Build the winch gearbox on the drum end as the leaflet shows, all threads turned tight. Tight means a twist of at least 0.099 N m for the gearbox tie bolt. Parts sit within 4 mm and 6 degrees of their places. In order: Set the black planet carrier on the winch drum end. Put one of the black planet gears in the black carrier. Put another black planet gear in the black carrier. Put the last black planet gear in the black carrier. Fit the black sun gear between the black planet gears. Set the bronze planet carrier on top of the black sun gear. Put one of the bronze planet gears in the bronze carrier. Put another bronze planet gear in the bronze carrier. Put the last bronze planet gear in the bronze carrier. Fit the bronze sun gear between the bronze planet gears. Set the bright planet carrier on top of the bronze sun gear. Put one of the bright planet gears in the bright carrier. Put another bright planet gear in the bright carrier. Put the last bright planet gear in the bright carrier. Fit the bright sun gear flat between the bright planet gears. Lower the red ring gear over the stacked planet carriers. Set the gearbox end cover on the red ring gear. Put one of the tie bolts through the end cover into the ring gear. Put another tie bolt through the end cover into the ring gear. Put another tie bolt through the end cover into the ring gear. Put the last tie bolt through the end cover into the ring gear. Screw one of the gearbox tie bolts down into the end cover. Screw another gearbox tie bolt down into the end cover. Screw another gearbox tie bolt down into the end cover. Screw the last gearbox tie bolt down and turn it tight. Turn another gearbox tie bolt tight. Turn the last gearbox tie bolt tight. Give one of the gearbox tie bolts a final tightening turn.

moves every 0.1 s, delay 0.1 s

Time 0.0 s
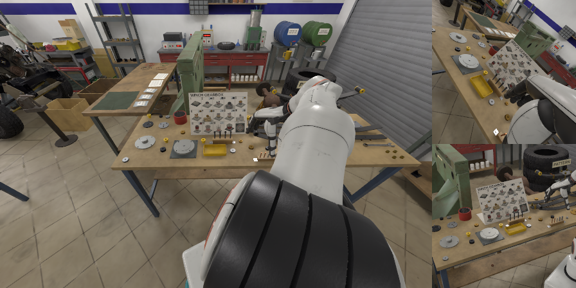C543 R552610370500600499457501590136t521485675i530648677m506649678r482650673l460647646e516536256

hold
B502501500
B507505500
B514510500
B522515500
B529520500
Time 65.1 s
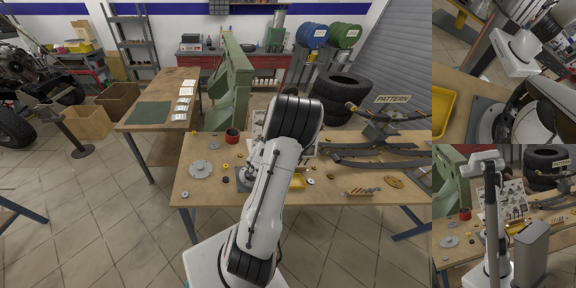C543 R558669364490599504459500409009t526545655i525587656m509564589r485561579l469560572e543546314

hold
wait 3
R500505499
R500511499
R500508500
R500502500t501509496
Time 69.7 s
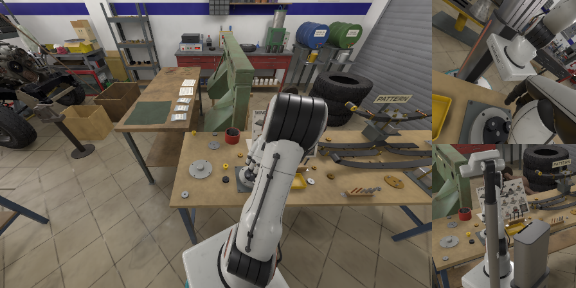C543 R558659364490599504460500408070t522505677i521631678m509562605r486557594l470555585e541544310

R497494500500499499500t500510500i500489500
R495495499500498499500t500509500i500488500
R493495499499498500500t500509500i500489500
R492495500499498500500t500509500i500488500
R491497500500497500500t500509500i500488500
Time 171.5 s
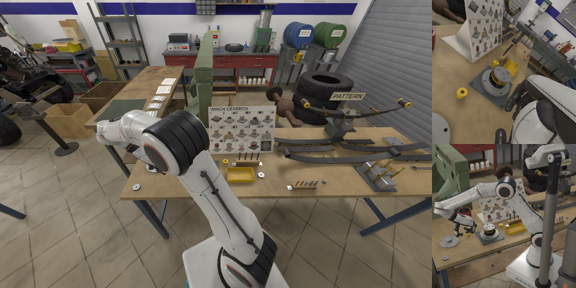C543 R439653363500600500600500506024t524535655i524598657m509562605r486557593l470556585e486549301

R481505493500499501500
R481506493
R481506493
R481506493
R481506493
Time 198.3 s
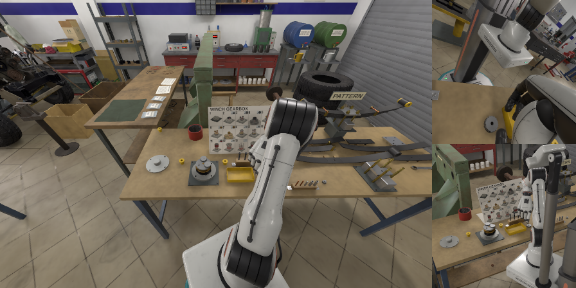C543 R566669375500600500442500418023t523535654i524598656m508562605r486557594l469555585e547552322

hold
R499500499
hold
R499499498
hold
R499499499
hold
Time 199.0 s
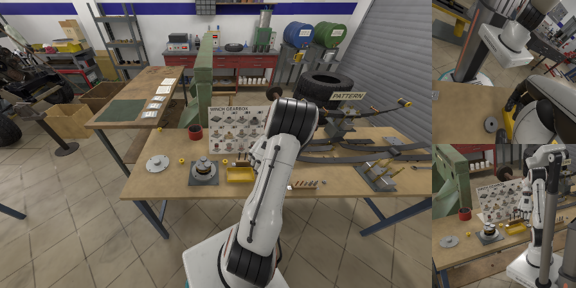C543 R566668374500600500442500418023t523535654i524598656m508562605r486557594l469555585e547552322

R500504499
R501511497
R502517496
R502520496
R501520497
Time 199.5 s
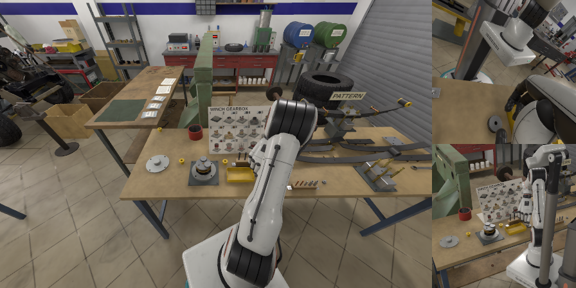C543 R566674374500600500442500418023t523535654i524598656m508562605r486557594l469555585e548553323

R500518497
R500513499
R500510499
R500506499
hold
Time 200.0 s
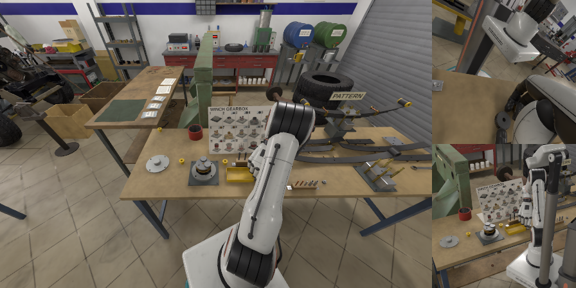C543 R566682373499600500442499418023t523535654i524598656m508561605r486557594l469555585e549556327

Rm501501500
hold
hold
Rt501505501i500496501
hold
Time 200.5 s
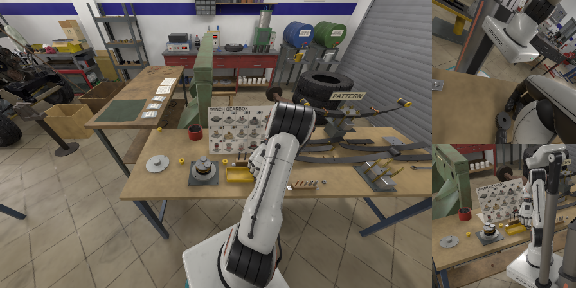C543 R567682373498600499443498418023t523535654i524598656m509562605r486557594l469555585e550557327

Ri501495500
Rt500498500i501495500
Ri500499500
Rt501505498i501495498m500500498r500500498l501501498
Rt501513495i502489494m500499495r500500496l501501496
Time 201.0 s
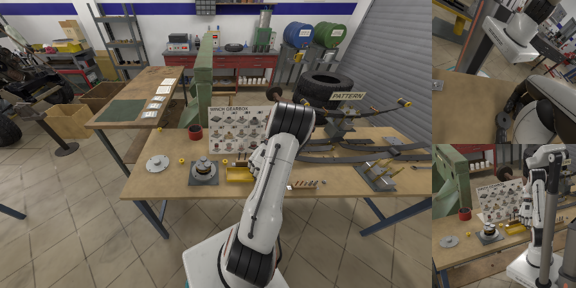C543 R567682373498600499443498418019t524537655i525593656m509562605r486557593l469555585e550557327

Rt502518493i503484492r500500496
Rt501516494m500500495r500500496l501501496
Rt502517495i503483494m500500495r500500496l501501496
Rr500501496
Ri502484494m500500496r500501496l500501497
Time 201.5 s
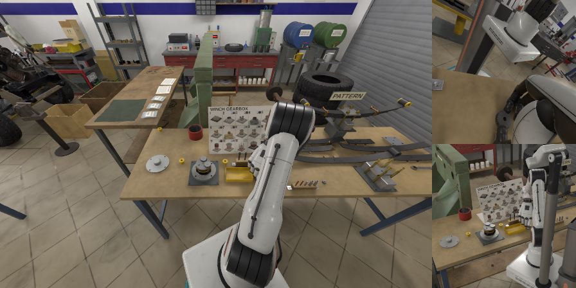C543 R567682373500600500442500418014t524541654i526591655m509562597r486557587l470557578e550557327

Rt501517494m500500496r500501496l500501497
R500496500
R499484500m500501496r499501497l500501497
R495469499500499500500t501515495i503485494r499501497l500501497
R487458499500496500500t501510496i502489496m500501497r500501497l500501497
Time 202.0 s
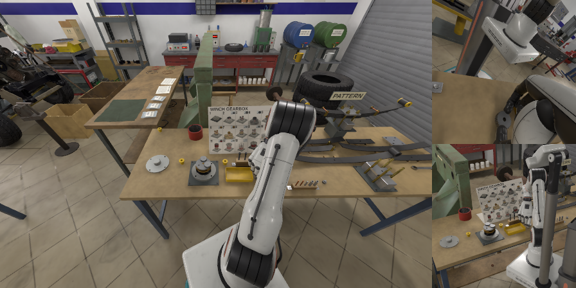C543 R566678373500600500443500418014t524541654i525590656m509562591r486558581l469559574e549555325

R475457500500492500500m500502498r500502498
R463462500500487500500t501512495i502488495
R456467500499485499500t501514494i502487494r499502500
R452468500499484500500t502516493i503485493
R451472500499483500500t502517493
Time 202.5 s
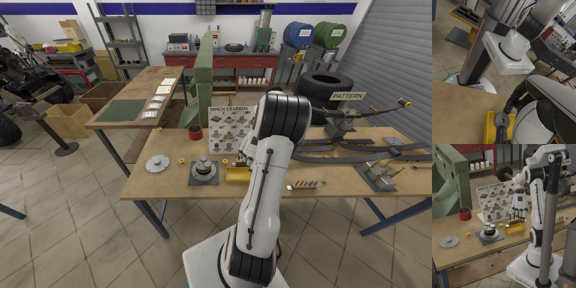C543 R550657373500600501461501408015t524541655i525590656m509564588r486560579l469559572e538546316

R450476500499483500500t502519492i503482492
R447482501499482500500
R446488501499481501500
R446495500499481501500
R447500500499482500500
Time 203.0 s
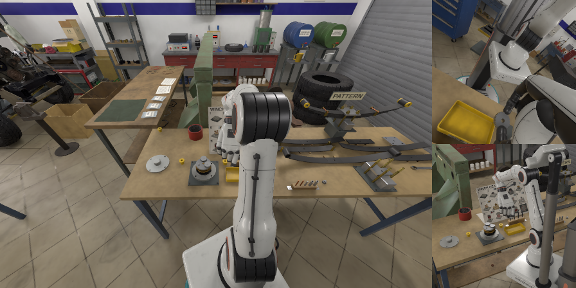C543 R522648374500600501494501400015t524541655i525590656m509564588r485561579l469559572e525543312

R446505500500482501500
R446508500500482501500
R448510500500482501500
R449512501500482501500
R456512500500484501500
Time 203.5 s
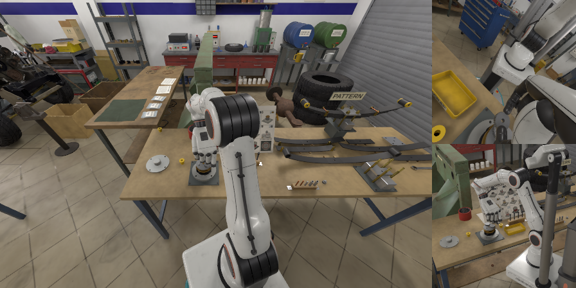C543 R493652374501600500529499404015t524541655i525590656m509564588r485561579l469559572e512546315

R466510500501488502500
R480506500501493502500
R492502499
hold
hold
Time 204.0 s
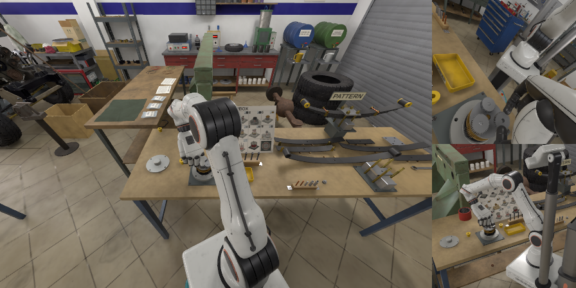C543 R480656374501600500543500410015t524541655i525590656m509564588r485561579l469559572e503550318

hold
hold
hold
R502499500
R503499500
R502499500
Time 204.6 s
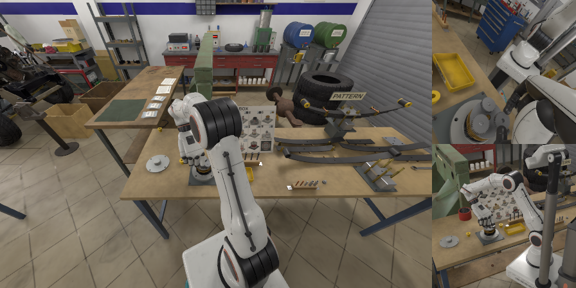C543 R480656374500600500543500410015t524541655i525590656m509564588r485561579l469559572e504550318

hold
hold
R500502497
R500505495
R500506496500499500500
R500505498
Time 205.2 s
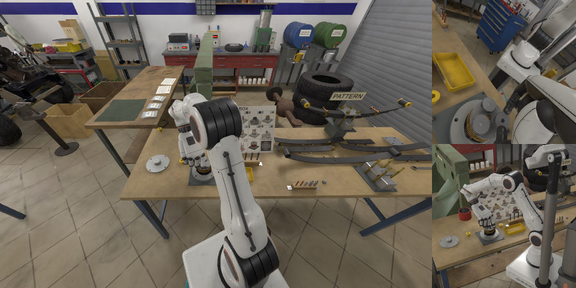C543 R480657374500600500543500410015t524541655i525589656m509564588r485561579l469559572e504550318

hold
hold
hold
R501498499
R501494499
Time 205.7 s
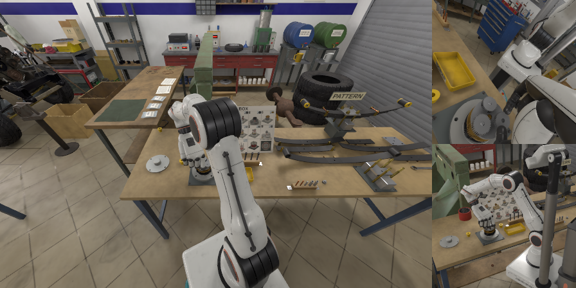C543 R480658374500600500544500410015t524541655i525590656m509564588r485561579l469559572e503550318

R500494499
hold
hold
hold
R501501498
R501504497
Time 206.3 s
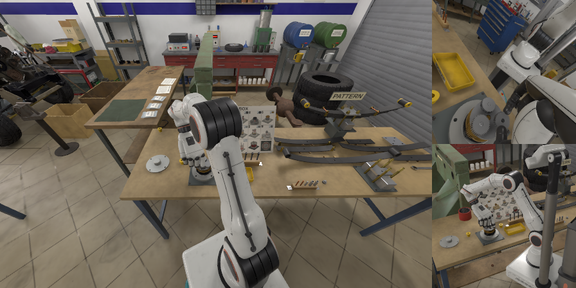C543 R480657374500600500544500410015t524541655i525590656m509564588r485561579l469559572e504550317

R500505497t502520491i503483492
R500505497
hold
hold
hold
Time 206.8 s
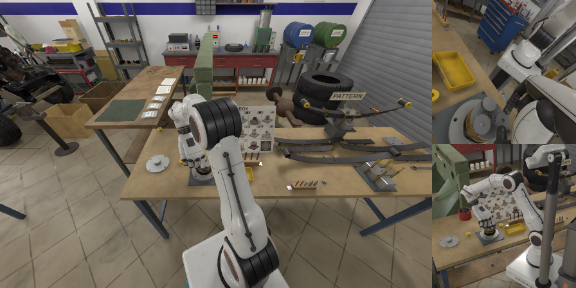C543 R480658373500600500544500410015t524541655i525590656m509564588r485561579l469559572e504550317

R500498498
R500495498
R500495498
hold
R501498499
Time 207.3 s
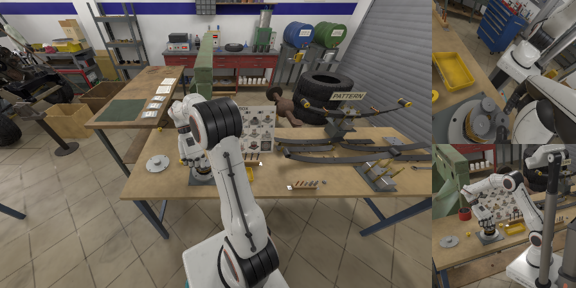C543 R480657373500600500544500410015t524541655i525589657m509564588r485561579l469559572e504549317

hold
hold
R500501497
R500503495
R500504496
R500504497
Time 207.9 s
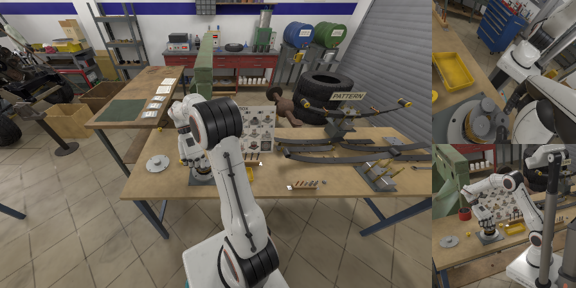C543 R480657372500600500544500410015t524541655i525589657m509564588r485561579l469559572e504549316

hold
R500503498
hold
hold
R500499498
R500495498
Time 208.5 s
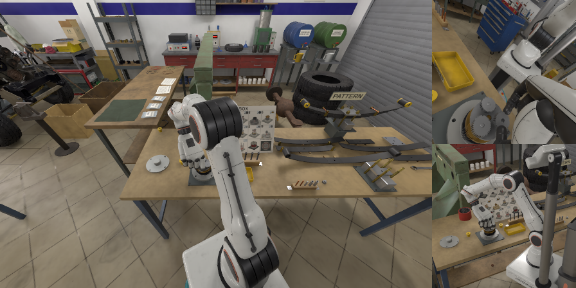C543 R480658372500600500544500410015t524541655i525589656m509564588r485561579l469559572e504549317

R500495498
hold
hold
hold
R500488498
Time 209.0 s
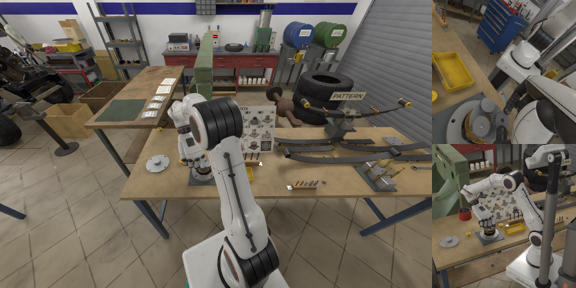C543 R480657372500600500544500410015t524541655i525589657m509564588r485561579l469559572e504549316

R499481498
R488489499500497500500
R475504501500494500500
R466517502500492499500
R464524502500491500500
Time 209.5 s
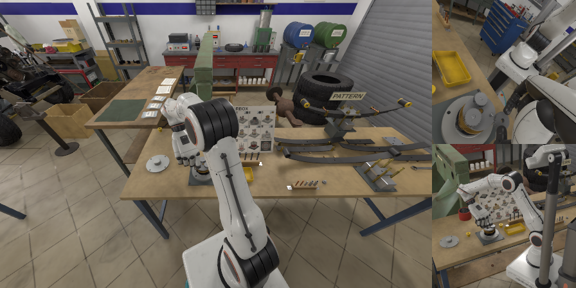C543 R472654372500600500549500413015t524541655i525589657m509564588r485561579l469559572e502550316

R463527501500491500500
R464527501501491501500
R470528500501492501500
R475530500501494501500
R485527501501496502500
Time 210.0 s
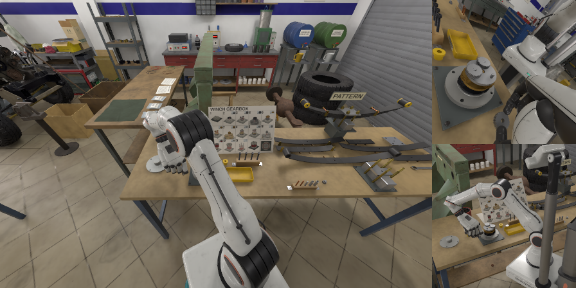C543 R454670373502600499562498422015t524541655i525589657m509564588r485561579l469559572e488561322

R495521501
R500511500
hold
hold
hold
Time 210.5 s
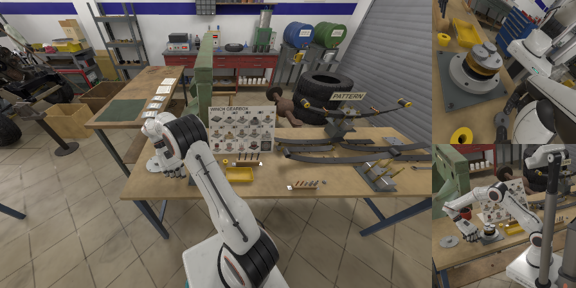C543 R451677373500600500564500423015t524541655i525589657m509564588r485561579l469559572e484565324

R501505500
R501512500
R501512499
R501508499
hold
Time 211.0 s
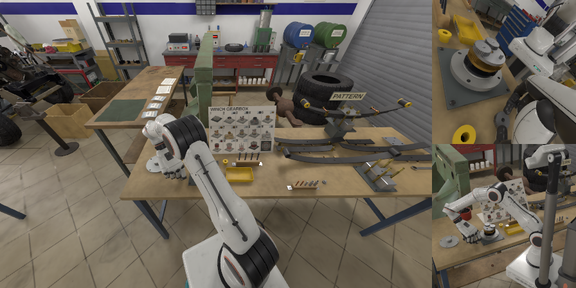C543 R451681373500600501564501423014t524541654i525590657m509564588r485561579l469559572e483566325

hold
hold
R502505499t501509497i502490496
Rt500500501i500499500
Rt500499500i500501500
Rt500498501i500501500
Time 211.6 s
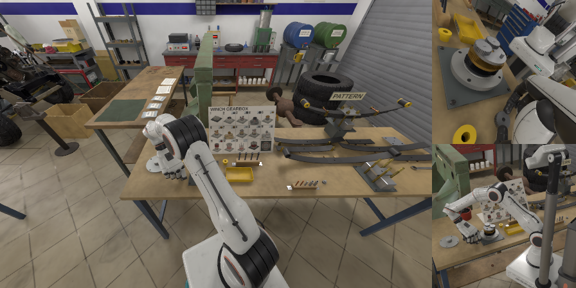C543 R451681373499600501564501423016t523541653i524592657m509564588r485561579l469559572e483566325

Rt500498500i500502500
R501502499t500498501i499503501
Rt500494501i499508501m500498506r500498505l501498505
Rt500494501i499509501m500499508l500498504
Ri498509501m500499508r501496506l501497508
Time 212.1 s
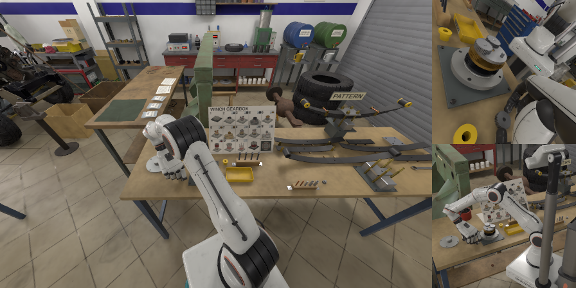C543 R451682373500600500564500423022t523535654i524594655m509563592r486559582l469558574e483567326

Rt500501500i498507502m500500509r500498507l501499504
Ri499506502m500499508r500499506
Rm500499506r500501505l500500502
Ri499504502r500500503l500500502
Ri499504503r500500503l500500502
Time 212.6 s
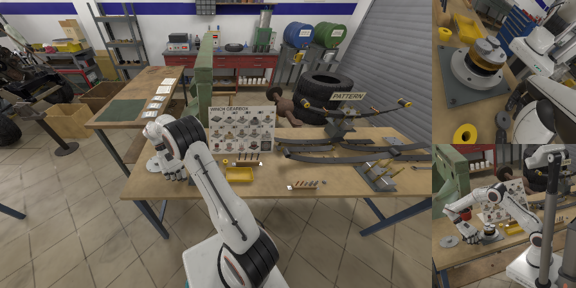C543 R451682373500600500564500423025t523535654i524600655m509562604r486557591l469556581e483567326

Ri499503503l501500502
R502500499l501500502
R502499500i499503503
R502500500l500499502
R502503500
R502504500i499502502
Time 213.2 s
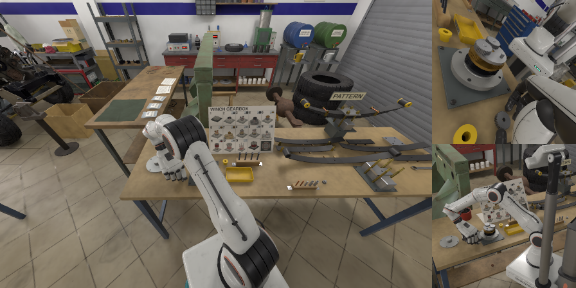C543 R451681373500600500564500423025t523535654i523600657m509562605r486557594l470556584e483567326

Ri499502502
hold
Ri499501502
hold
Rt501505500i500495500
Ri501495500
Ri501495500
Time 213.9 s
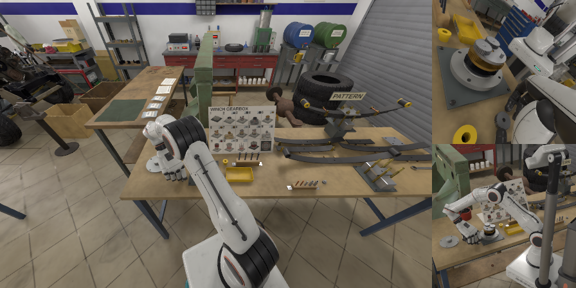C543 R451682373501600500564499423021t524537654i524598656m509562605r486557594l469555585e483567326

Rt500497500i501496501
Ri500496501
Ri500496501
Ri500496501
Ri500496501m499500501
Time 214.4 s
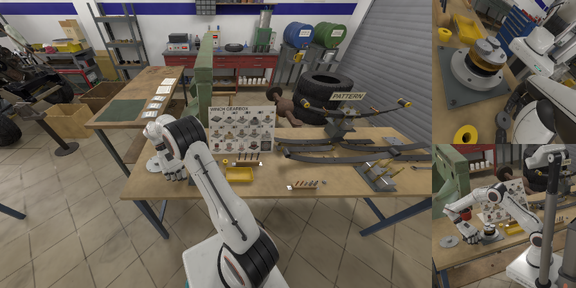C543 R451682373500600500564500423020t524535654i525592655m509562605r486557594l469555585e483567326

hold
Rt500503500i500501501
Rt501510498i501495498m500501498r500500498l501501498
Rt501517495i502489495m500500495r500500496l501501496
R501502500t502519493i503483493r500500496
Rt502517494m500500495r500500496l501501496
